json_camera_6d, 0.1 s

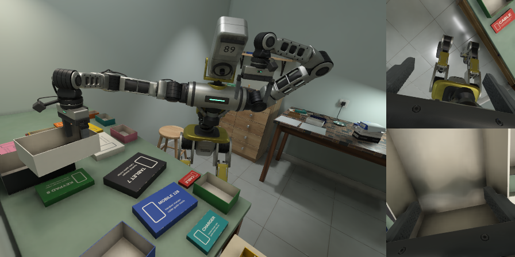R -413 36 660, -11 91 41, -84 -31 45, 102. L 235 -125 752, -11 90 41, -99 -11 -4, 110. Base. Camera 526, 11 -90 -41
{"right": {"position": [-0.413, 0.036, 0.660], "rotation": [-0.537, 0.292, -0.792, -0.836, -0.307, 0.454], "gripper": 0.102}, "left": {"position": [0.235, -0.125, 0.752], "rotation": [-0.006, 0.416, -0.909, -0.994, -0.105, -0.042], "gripper": 0.110}, "base": [0.000, 0.000, 0.000]}

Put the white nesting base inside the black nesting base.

{"right": {"position": [-0.413, 0.036, 0.659], "rotation": [-0.536, 0.290, -0.793, -0.837, -0.308, 0.453], "gripper": 0.105}, "left": {"position": [0.235, -0.125, 0.752], "rotation": [-0.006, 0.416, -0.909, -0.994, -0.105, -0.042], "gripper": 0.110}, "base": [0.000, 0.000, -0.026]}
